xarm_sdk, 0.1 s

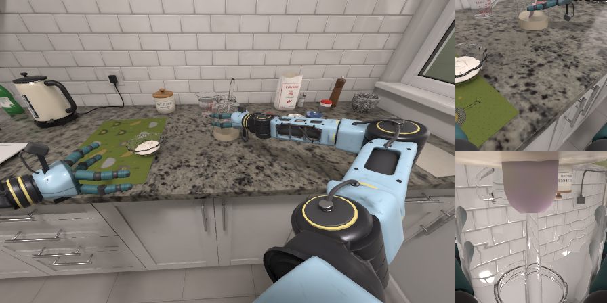R 557 -553 1018, 96 -20 -20, 21 98 0, 112, tips 19 -68 129, 19 67 129, -19 70 128, -19 -70 128. L 538 -104 1047, 7 -98 -21, -100 -7 0, 112, tips 18 87 118, 19 -86 119, -19 -87 118, -19 87 118. Camera 112 -67 1326, 53 -59 -61, -74 -67 0
right.set_servo_cartesian([556.7, -552.6, 1017.7, -179.1, 78.4, 168.9])
right.set_gripper_position(850)
right.move_thumb(18.7, -67.6, 129.3)
right.move_index(18.6, 67.1, 129.5)
right.move_middle(-18.6, 70.3, 128.0)
right.move_ring(-18.6, -69.5, 127.5)
left.set_servo_cartesian([537.7, -104.2, 1047.0, -179.6, -77.9, -86.4])
left.set_gripper_position(850)
left.move_thumb(18.4, 86.8, 118.5)
left.move_index(18.6, -86.1, 118.7)
left.move_middle(-18.6, -87.1, 118.2)
left.move_ring(-18.6, 86.5, 118.5)

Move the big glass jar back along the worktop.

right.set_servo_cartesian([555.1, -552.0, 1015.7, -180.1, 78.3, 167.9])
right.move_thumb(18.7, -69.6, 129.3)
right.move_index(18.6, 69.1, 129.5)
right.move_middle(-18.6, 72.3, 127.0)
right.move_ring(-18.6, -71.5, 127.5)
left.set_servo_cartesian([537.3, -103.9, 1047.4, -179.5, -77.9, -86.5])
left.move_thumb(18.4, 86.7, 118.6)
left.move_index(18.6, -87.5, 117.5)
left.move_middle(-18.6, -87.0, 118.3)
left.move_ring(-18.6, 87.7, 118.0)
